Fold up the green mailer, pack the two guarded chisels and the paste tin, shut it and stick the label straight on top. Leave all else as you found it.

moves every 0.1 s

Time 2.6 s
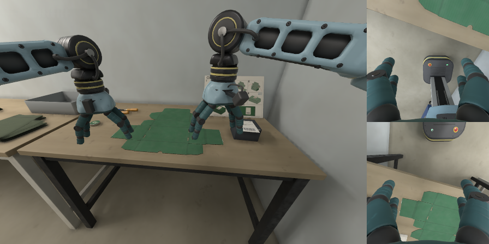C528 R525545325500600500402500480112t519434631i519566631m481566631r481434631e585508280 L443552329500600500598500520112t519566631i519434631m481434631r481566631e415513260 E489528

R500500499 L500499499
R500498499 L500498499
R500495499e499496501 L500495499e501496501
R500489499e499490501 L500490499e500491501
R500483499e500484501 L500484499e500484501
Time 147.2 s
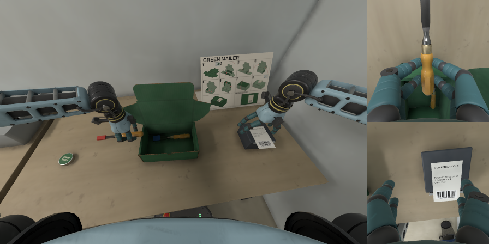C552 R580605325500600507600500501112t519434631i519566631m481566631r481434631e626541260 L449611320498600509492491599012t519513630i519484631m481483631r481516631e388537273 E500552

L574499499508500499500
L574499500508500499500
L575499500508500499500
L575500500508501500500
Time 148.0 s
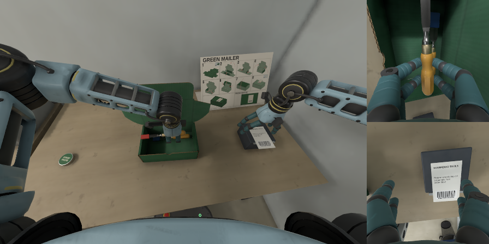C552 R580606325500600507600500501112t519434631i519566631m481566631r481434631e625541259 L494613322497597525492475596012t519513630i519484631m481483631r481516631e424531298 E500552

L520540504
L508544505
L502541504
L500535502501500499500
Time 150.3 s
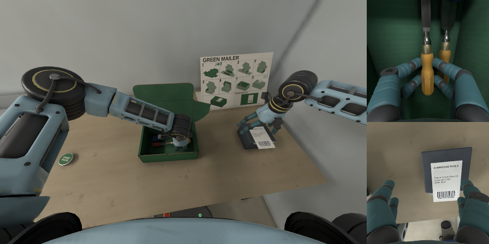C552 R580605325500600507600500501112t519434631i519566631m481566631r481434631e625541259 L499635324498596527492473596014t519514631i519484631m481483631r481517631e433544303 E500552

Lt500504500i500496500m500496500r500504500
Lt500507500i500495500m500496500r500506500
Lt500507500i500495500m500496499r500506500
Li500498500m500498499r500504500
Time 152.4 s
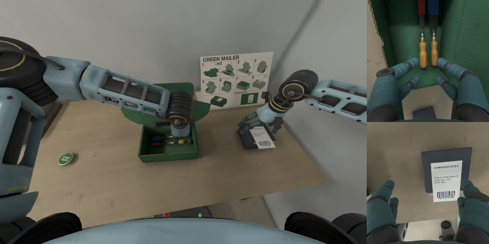C552 R580605325500600507600500501112t519434631i519566631m481566631r481434631e625541259 L499609321498596527492473596028t519522631i519478631m481477631r481522631e428530299 E500552

L478499498497508501500t500507500i500493500m500494500r500507500
L456499497494516502500t500519500i500481500m500482500r500519500
L438499496492523503500t500524500i500476500m500476500r500524500
L431499495491525503500t500518500
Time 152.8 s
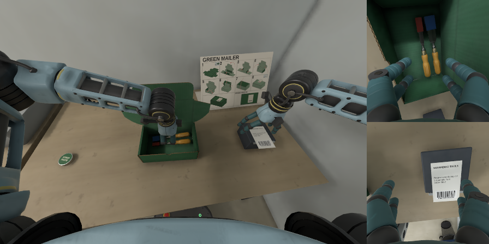C552 R580605325499600507600501501112t519434631i519566631m481566631r481434631e625541259 L486609320500598522509478597065t519542631i519460631m481460631r481540632e417530295 E500552

L430499494490526503500e438506466
L430499494490526503500m500495500e443508462
L431499494490526503500e448509459
L430500494490526503500
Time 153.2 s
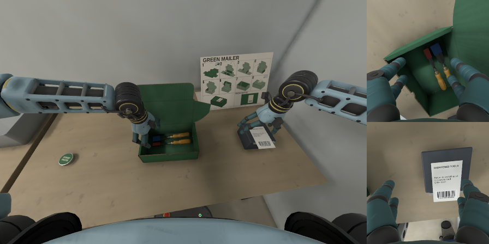C552 R580605325499600507600501501112t519434631i519566631m481566631r481434631e625541259 L467609319502599512533488593077t519547631i519453631m481453631r481547631e398533283 E500552

L430500493491525503500i500499500
L430501493492523503500
L430502491494521503500
L431504490495518503500
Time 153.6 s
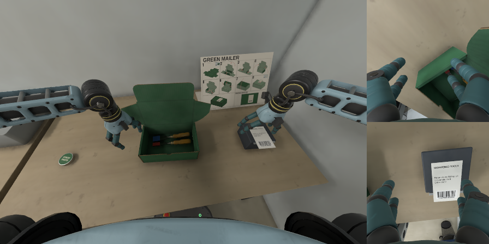C552 R580605325500600507600500501112t519434631i519566631m481566631r481434631e626541259 L445609317502600503557497582078t519547631i519453631m481452631r481547631e385538269 E500552

L431506488497516502500
L431507487498514502500
L431508487499513501500
L431508486500513501500
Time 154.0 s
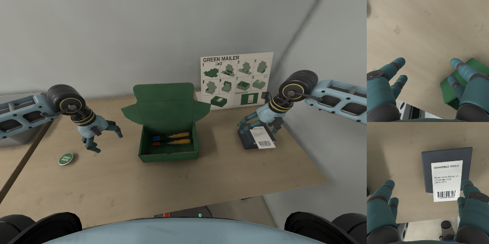C552 R580605325500600507600500501112t519434631i519566631m481566631r481434631e626541260 L421612313501600500571499570078t519547631i519453631m481452631r481547631e377546252 E500552

L431508486500512501500
L431508486500512502500
L431508486500512502500
L431508487500512502500
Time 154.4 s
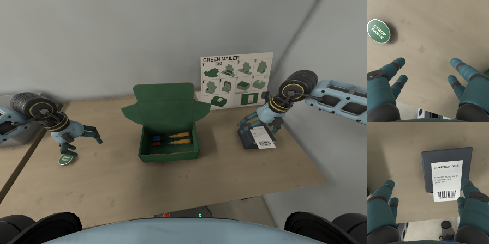C552 R580605325500600507600500501112t519434631i519566631m481566631r481434631e626541260 L399615309501600500580499560078t518547631i519453631m481452631r481547631e375553237 E500552

L431507487500512501500
L430507486500512501500
L430508486500512501500e502508483
L434507487500511502500e502508488
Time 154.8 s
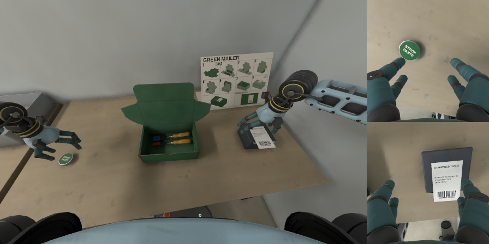C552 R580605325500600507600500501112t519434631i519566631m481566631r481434631e626541260 L377617305501600500587499548078t519547631i519453631m481452631r481547631e376557229 E500552

L452505490500508502500
hold
L489501497500502501500
hold
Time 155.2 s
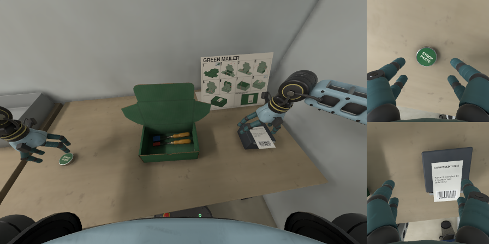C552 R580605325500600507600500501112t519434631i519566631m481566631r481434631e626541260 L368618303501600500590500543078t519547631i519453631m481452631r481547631e376558227 E500552

hold
hold
L499512499t500494500i500505500m500505500r500495500
L499524499
L498533499i500505500m500505500
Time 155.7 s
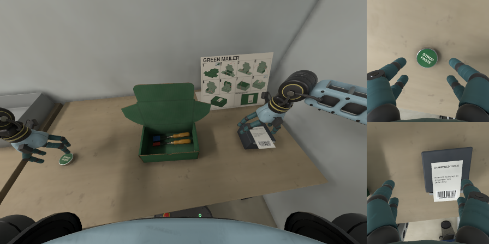C552 R580605325500600507600500501112t519434631i519566631m481566631r481434631e626541260 L367621303500600500590500543071t519543631i519456631m481455631r481544631e376558227 E500552

L498534499t500497500i500505500m500505500r500495500
L499530499t500490499i500515499m500516499r500485499
L500525499t500500501i500501500m500502500r500499500
L500522498t500502500m500498500
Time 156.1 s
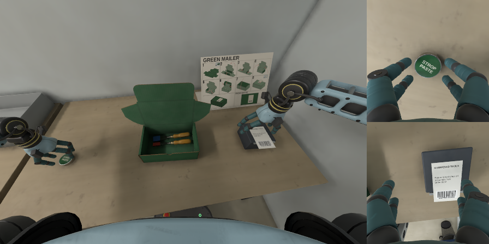C552 R580605325500600507600500501112t519434631i519566631m481566631r481434631e626541260 L367632303500600499590500543055t519536631i519465631m481465631r481535631e376557229 E500552

L500519499e498493509
L500513499
L501507499t500501500
hold
